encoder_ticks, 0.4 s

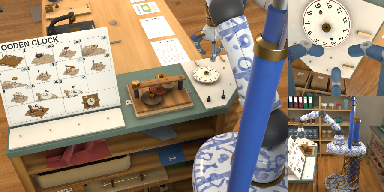R joints -14 39 -36 84 23 66 -7, 571 -84 996, -1 -1 -100, 95 -31 -1, 46, tips 0 -31 133, 27 15 133, -27 16 133. Torso joints 549. Base. Camera -460 484 1788, 73 -19 -65, -29 -95 -5
1885,2488,1641,3004,2309,2794,1965,46,0,-31,133,27,15,133,-27,16,133,549,0,0,2048

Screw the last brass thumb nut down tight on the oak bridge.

2049,2586,1670,2872,2335,2820,1828,45,0,-31,133,26,16,132,-27,16,132,549,0,0,2048
